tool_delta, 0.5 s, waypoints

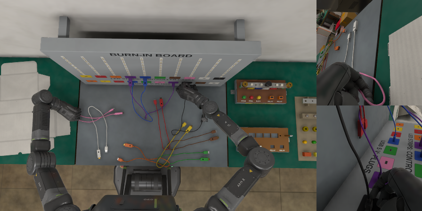R 158 1200 267, 3 58 82, -100 5 0, 12, tips 18 28 106, 17 66 108, 6 43 73, -10 40 64, -21 39 57. L -431 1272 124, 27 94 21, -63 0 78, 0, tips 16 -42 107, 19 -51 108, 7 -45 63, -10 -43 56, -22 -42 51. Base. Camera 1275, 1 99 13, 100 -1 0

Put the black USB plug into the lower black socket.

R513499485497502506499t501500500i500500500m500500500r500500502l500500502 L500500500500500500500t503486491i504513491m500500500r500500500l501501501 B500500500
